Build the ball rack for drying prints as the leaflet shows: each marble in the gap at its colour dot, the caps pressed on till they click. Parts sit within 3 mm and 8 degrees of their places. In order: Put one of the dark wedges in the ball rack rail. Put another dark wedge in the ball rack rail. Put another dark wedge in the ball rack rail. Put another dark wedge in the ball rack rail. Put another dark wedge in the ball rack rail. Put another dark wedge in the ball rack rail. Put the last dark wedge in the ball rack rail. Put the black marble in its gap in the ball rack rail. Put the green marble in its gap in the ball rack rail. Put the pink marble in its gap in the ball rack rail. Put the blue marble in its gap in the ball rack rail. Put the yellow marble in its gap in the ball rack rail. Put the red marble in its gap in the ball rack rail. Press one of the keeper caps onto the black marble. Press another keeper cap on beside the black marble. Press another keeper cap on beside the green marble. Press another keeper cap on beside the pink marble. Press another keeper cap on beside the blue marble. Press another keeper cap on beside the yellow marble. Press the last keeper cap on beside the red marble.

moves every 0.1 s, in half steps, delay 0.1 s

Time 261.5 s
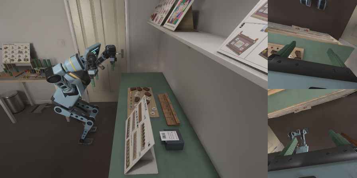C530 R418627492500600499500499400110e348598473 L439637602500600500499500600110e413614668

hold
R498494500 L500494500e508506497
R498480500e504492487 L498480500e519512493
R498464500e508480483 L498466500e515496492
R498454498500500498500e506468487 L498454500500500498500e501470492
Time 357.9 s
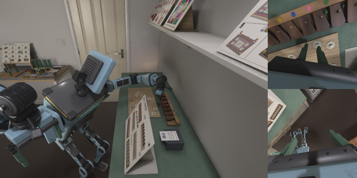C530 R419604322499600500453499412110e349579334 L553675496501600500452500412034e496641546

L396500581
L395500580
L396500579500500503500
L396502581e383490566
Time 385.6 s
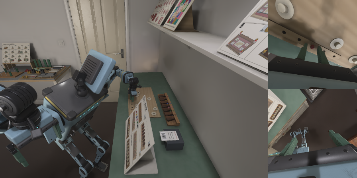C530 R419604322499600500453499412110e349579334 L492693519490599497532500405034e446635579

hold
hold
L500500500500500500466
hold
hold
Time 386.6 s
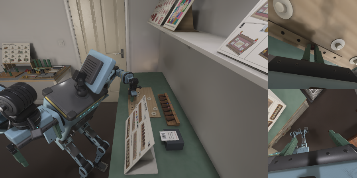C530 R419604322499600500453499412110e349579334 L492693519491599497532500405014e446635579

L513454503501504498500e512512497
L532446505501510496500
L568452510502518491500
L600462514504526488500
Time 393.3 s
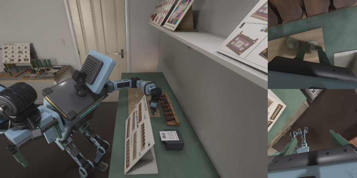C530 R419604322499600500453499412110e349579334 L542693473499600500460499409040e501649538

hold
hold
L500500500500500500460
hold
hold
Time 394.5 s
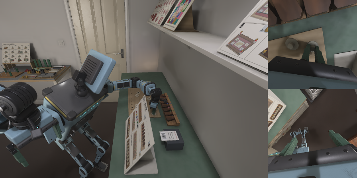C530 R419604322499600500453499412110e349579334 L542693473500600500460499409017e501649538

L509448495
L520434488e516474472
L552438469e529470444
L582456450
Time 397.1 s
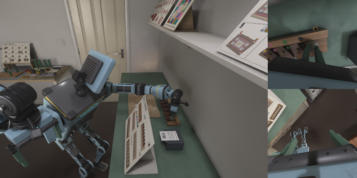C530 R419604322499600500453499412110e349579334 L577685452500600500460500408017e512640492

L501514498
L501518498
L500520500
L501520498
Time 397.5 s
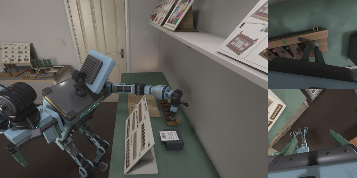C530 R418604322499600500453499412110e349579334 L577685452501600500460500408017e512641493

hold
hold
L501510498499500502510
L500502500
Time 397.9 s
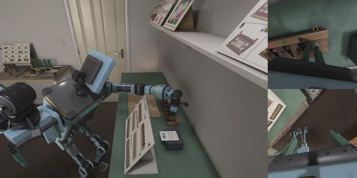C530 R418604322499600500453499412110e349579334 L577685452501600500460500408019e512641492

hold
L500496500
L500488500
L500476500
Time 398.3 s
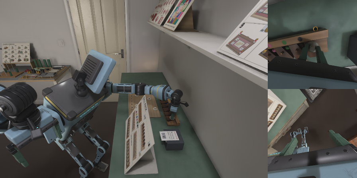C530 R419604322499600500453499412110e349579334 L577684452500600500460500409027e512641493

L497464500
L493458502500498500500
L484466505500486500500
L473482509500470500500
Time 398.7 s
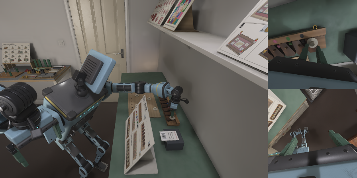C530 R419604322499600500453499412110e349579334 L575676453500600499464500407027e512637495

L453490514502452501500
L437492519502438501500
L432492518500438500500
L435496518500444500513e489500570
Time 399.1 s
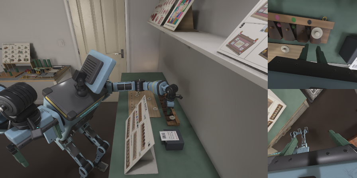C530 R419604322499600500453499412110e349579334 L565675456500600500498500400027e511640506

L427496519500444500500e485492572
L413498524500438500500
L400498528499434502500
L388500530499434502500
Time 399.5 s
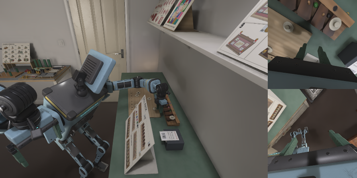C530 R419604322499600500453499412110e349579334 L544675461501600499548499412040e506641527

L383500530500440500500
L383504533499450502500
L389516533499462502500e466502560
L397532529500474503500e468500551
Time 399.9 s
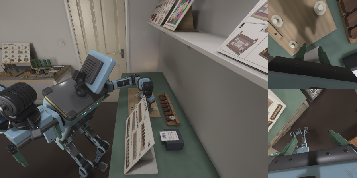C530 R419604322499600500453499412110e349579334 L522675468501600499575498434040e501642538

L412540523500484503500
L428542518499490502500
L447534512
L468522508500498503500
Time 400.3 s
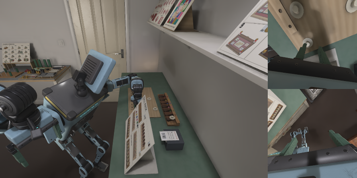C530 R419604322499600500453499412110e349579334 L503685473501600499582499443040e494643549

L486510505
hold
L500500500500500500500
hold
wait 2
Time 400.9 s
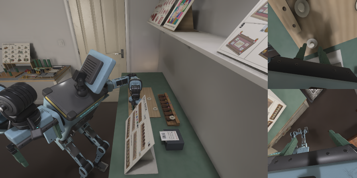C530 R419604322499600500453499412110e349579334 L501686473500600499583500444040e493644550

hold
L498506499
L497514500
L497526500503498500500
L499532502
L500528500
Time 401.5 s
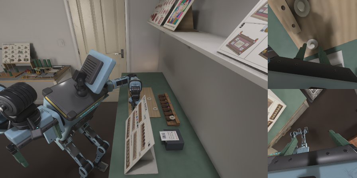C530 R419604322499600500453499412110e349579334 L501690473500600500583500445040e493645550

L500518500
L500510500
hold
hold
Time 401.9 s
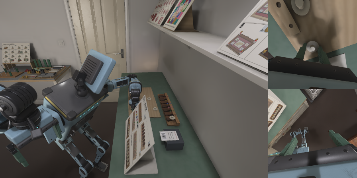C530 R419604322499600500453499412110e349579334 L501693473500600500583500445040e493646550

L500500500500500500460
hold
hold
hold
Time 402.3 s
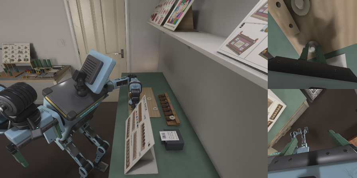C530 R419604322499600500453499412110e349579334 L501693473500600500583500445017e493646550

hold
hold
L500488500
L500472500
L506452499
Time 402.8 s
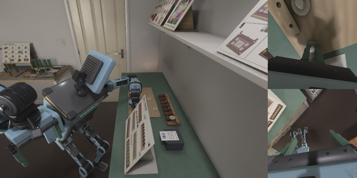C530 R419604322499600500453499412110e349579334 L501692473500600500583500445016e493645550

L517438498500502500500
L546444496500510500500
L576458493499516502500e516486479
L601472490499520502500e522488469
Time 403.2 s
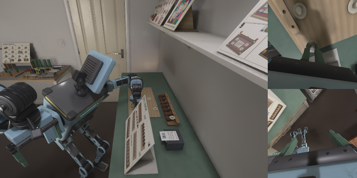C530 R419604322499600500453499412110e349579334 L506681473500600500581500442016e495643548

L617478490500524500500
L623490489501526498500
L624498490501524498500
L624502490501524498500
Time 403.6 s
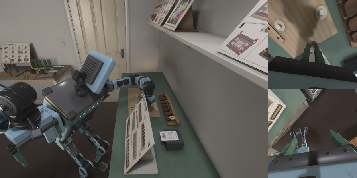C530 R419604322499600500453499412110e349579334 L533676470499600500569501427016e502642536

L623504489500524497500
L617510490498524499500
L611516490498524499500
L599520490501520498500
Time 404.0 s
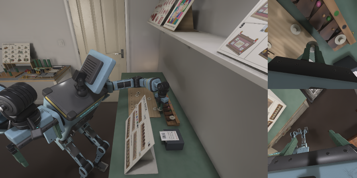C530 R419604322499600500453499412110e349579334 L559677468498600499554500416016e509641520

L586524491501516498500
L562520492500512497500
L538512497501508496500
L517506501
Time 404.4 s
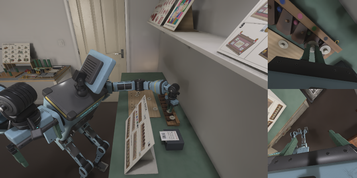C530 R419604322499600500453499412110e349579334 L575681466499600499545500411016e511640506

hold
L503502500500500500500
hold
hold
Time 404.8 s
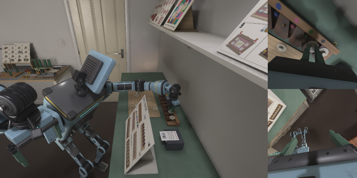C530 R419604322499600500453499412110e349579334 L577681466500600500544500410016e511640505

hold
hold
L499502502
L497506500
L498510499
